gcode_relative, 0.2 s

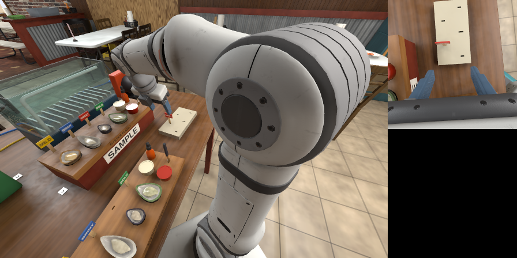R 483 36 168, 24 -27 -93, -74 -68 1, 65. Base. Camera -1 116 498, 67 -31 -68, -42 -91 0

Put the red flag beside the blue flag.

G91 G1 X33.2 Y-21.4 Z-12.0 A-1.4 B-1.4 C-0.7 S64.8
